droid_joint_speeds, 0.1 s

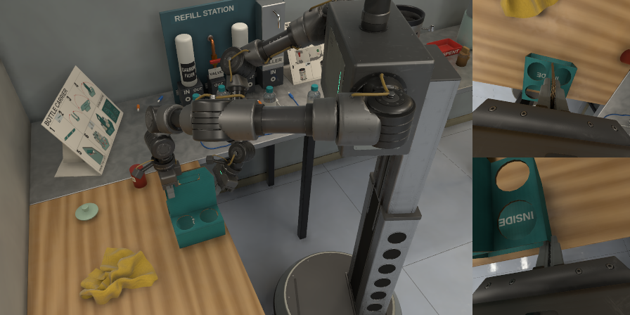R joints 63 15 -125 90 -13 -52 -59, 509 -62 33, 57 20 -80, 34 -94 0, 2. L joints 88 -5 -125 52 -60 19 -8, 619 62 184, 0 0 -100, 34 -94 0, 6. Torso joints 929. Base. Camera 359 987 1144, 4 -75 -66, -100 0 -5

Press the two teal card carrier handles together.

[0.00, 0.00, 0.00, 0.00, 0.00, 0.00, 0.00, 0.73, 0.00, 0.00, 0.00, 0.00, 0.00, 0.00, 0.00, 1.00, 0.000, 0.000, 0.000, 0.00]
